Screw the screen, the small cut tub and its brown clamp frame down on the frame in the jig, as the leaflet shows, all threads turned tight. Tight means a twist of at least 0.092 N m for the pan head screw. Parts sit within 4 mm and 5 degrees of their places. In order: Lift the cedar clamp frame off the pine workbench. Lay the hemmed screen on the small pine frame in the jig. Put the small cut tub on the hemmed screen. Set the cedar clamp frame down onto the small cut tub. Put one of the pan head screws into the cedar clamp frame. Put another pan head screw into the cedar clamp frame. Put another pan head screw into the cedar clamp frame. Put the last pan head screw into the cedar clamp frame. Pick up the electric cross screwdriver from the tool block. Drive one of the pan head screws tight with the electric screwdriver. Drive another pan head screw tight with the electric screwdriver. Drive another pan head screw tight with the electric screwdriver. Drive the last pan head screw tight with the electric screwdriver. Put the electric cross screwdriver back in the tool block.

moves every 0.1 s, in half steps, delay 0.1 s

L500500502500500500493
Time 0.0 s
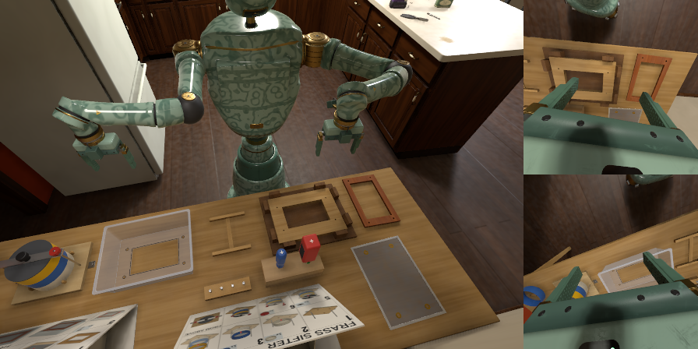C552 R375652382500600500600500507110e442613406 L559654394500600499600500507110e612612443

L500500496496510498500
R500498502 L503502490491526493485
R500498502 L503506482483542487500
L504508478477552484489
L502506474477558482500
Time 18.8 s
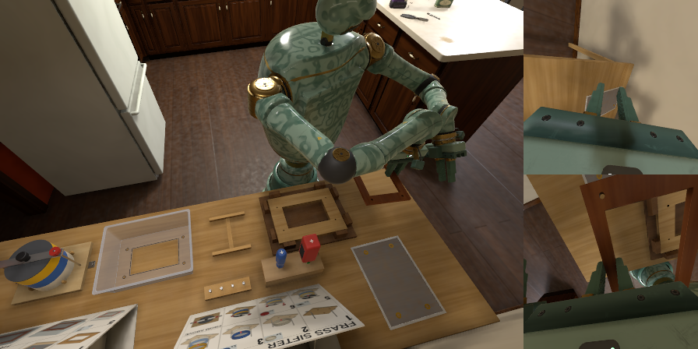C552 R603665378502600499400501490020e539614345 L649671368516571431516429431024e666648472

R385464459502510504500 L416542419
R381472456500510504500 L416544419
R381472456500510502500 L416544417
R381472458500510502500 L418542419
R381474458502512502500 L418542419
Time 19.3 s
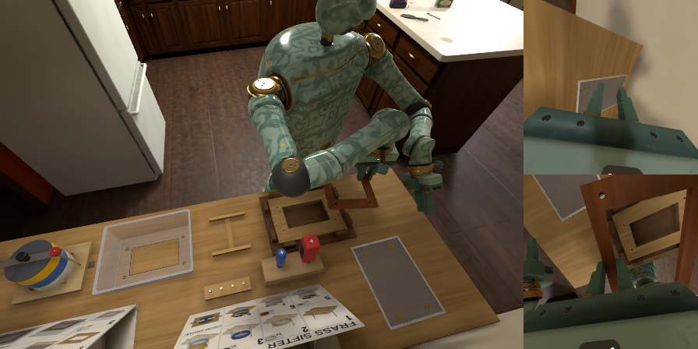C552 R572656366501600499400501499020e508610335 L627683345516571431516429431024e650657447

R381474458502512502500 L416544419
R381474456500510502500 L416544419
R381474458500510502500 L420544421500500500500
R381472458500512502500 L426548428
R381472458500512502500 L448552452
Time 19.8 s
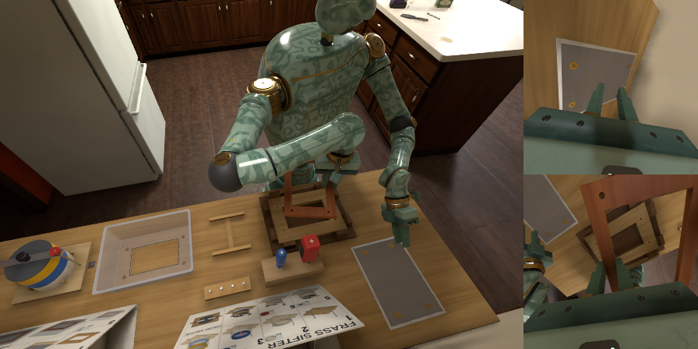C552 R541649354501600499400501510020e471607340 L605695323516571431516429431024e626657427

R383474458500510502500 L476550478
R385474459502510502500 L495532494
R385472459500510502500
R383472458500512502500 L502502502
R381478458500512502500
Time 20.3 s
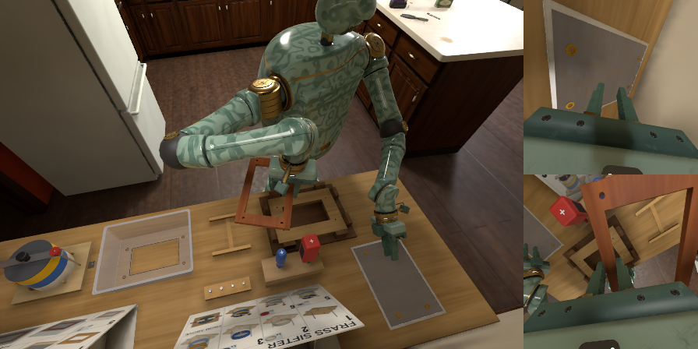C552 R510642343501600499402501519020e442608360 L602702320516571431516429431024e621657425

R383494456500512502500
R389516459500510502500
R410556469500508502500
R438588477500506502500e470520552
R467588489
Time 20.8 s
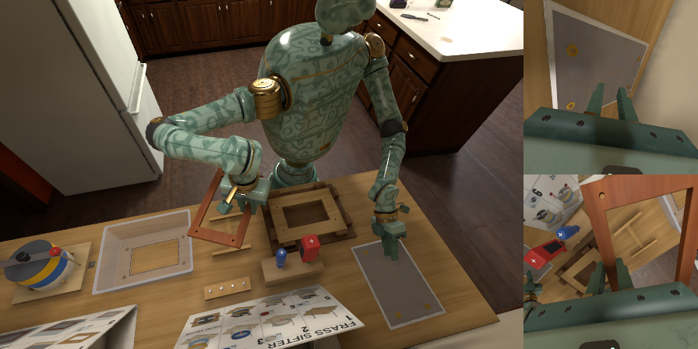C552 R484652334501600500404501527020e430613378 L602702320516571431516429431024e621657425

R486568497
R496538500
R500512500
hold
hold
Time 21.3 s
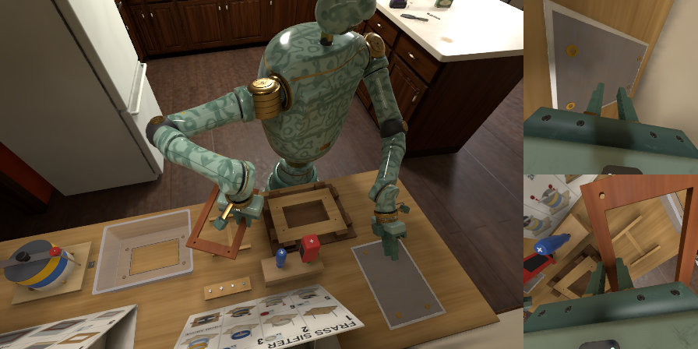C552 R483661333500600499404500527020e429614380 L602702320516571431516429431024e621657425

L498514500
L498528498
L498532498
L500526500
L500522502
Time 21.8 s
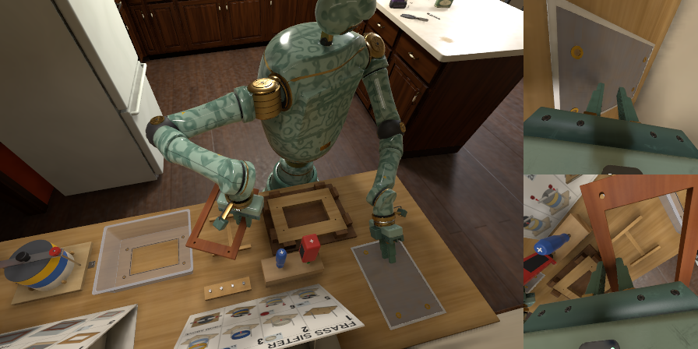C552 R483661333500600499404500527020e429614380 L602708319516571431516429431024e618658425

L500518502
L500512500
L504508502
L524508504
L547508510
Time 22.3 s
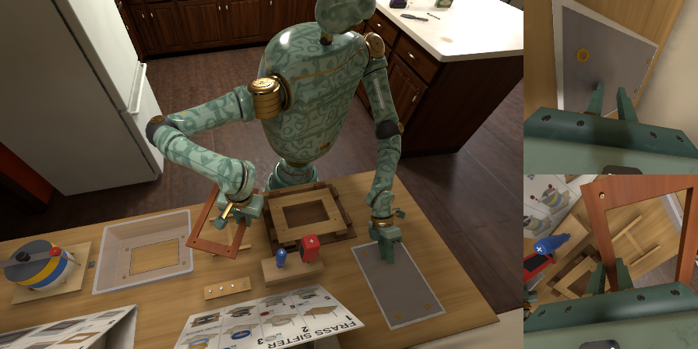C552 R483661333500600499404500527020e429614380 L603710320516570431516429432023e619659425

L565508513502500500500
L571508518
L568508530
L559508543e559508541
L539508557
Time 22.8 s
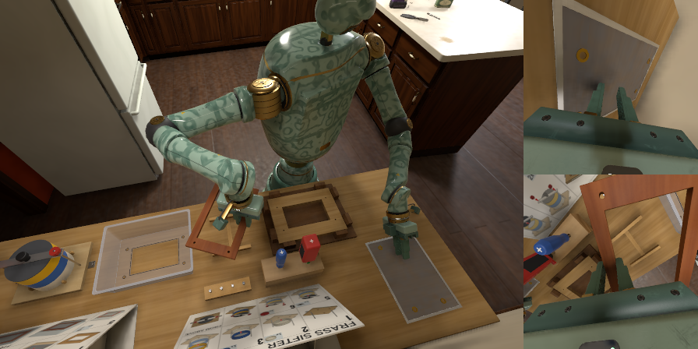C552 R483661333500600499404500527020e429614380 L619710326516570431516429432023e632660433

L519508568
L506508573
L502508574
L502508574
L500508574
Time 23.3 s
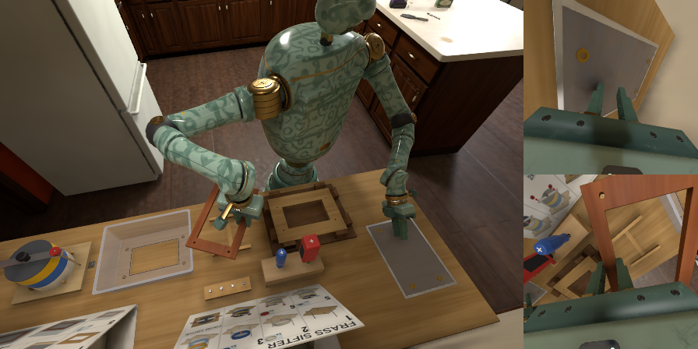C552 R483661333500600499404500527020e429614380 L621710344516570430516429432023e642665448

L500508576
L500508576
L502508574502500500500
L502508574
L500508574
